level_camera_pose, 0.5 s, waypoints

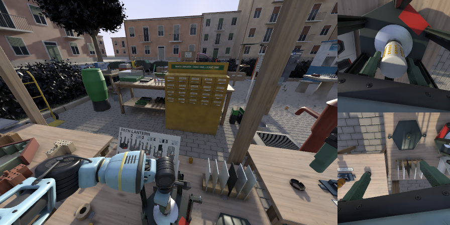R 405 229 170, 1 100 0, -100 1 4, 110. L -16 575 256, -1 100 1, -30 0 -95, 55. Base. Camera 1433, 0 47 88, 100 0 0
R601557293501600500400501504110 L496644314499600501470500405055 B500500500

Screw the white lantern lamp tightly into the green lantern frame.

R601557292 L496644314499600501449500414044
